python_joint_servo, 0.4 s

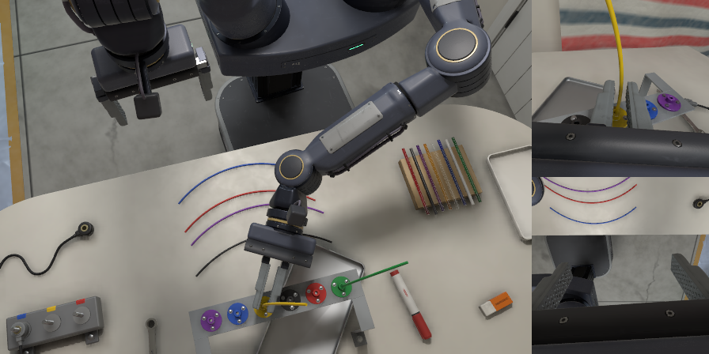R joints 29 -4 20 94 -18 87 -8, 350 -352 371, 0 0 -100, 0 -100 0, 110. L joints -16 94 47 65 4 -44 -64, 627 -302 149, 81 -55 -17, -55 -83 9, 13. Torso joints 541. Camera 698 -320 941, -33 11 -94, 32 95 -1
right.servo_j([0.509, -0.069, 0.357, 1.640, -0.321, 1.515, -0.142])
right.gripper.move(0.110)
left.servo_j([-0.273, 1.642, 0.813, 1.131, 0.075, -0.762, -1.123])
left.gripper.move(0.013)
torso.move(0.541)

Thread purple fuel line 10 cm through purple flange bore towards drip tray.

right.servo_j([0.509, -0.070, 0.357, 1.640, -0.321, 1.515, -0.141])
left.servo_j([-0.262, 1.629, 0.812, 1.164, 0.075, -0.775, -1.122])
